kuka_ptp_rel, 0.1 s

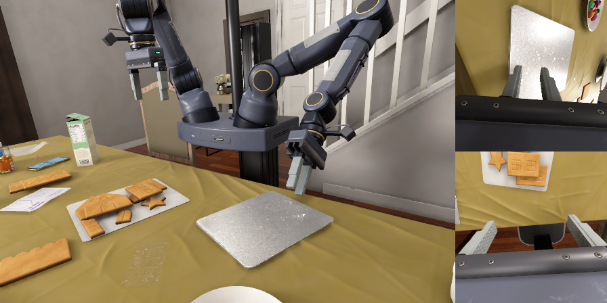R joints -39 41 1 78 -16 75 46, 441 63 261, 0 0 -100, 0 -100 0, 110. L joints 108 46 59 127 3 -14 -5, 362 456 47, 72 6 -69, 68 -20 70, 28. Torso joints 478. Camera 883 708 312, -72 -63 -29, -63 77 -7

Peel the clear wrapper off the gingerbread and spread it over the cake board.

L: PTP_REL {A1 0.62, A2 -4.65, A3 0.86, A4 0.21, A5 2.00, A6 3.16, A7 1.46}
L: GRIP(57.6)
